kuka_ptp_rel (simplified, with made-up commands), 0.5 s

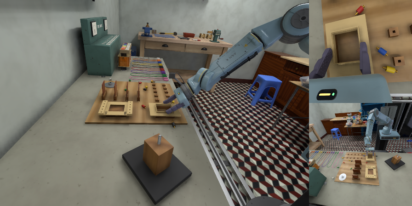R joints 50 59 24 88 102 18 28, 685 -329 43, 79 2 -62, 3 -100 0, 62. Torso joints 500. Base. Camera 811 240 377, -11 -85 -51, -99 7 9

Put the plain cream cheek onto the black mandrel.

PTP_REL {A1 0.19, A2 -3.38, A3 1.37, A4 1.60, A5 1.44, A6 -2.73, A7 2.38}
GRIP(52.4)
SET_torso({t1 1.3})
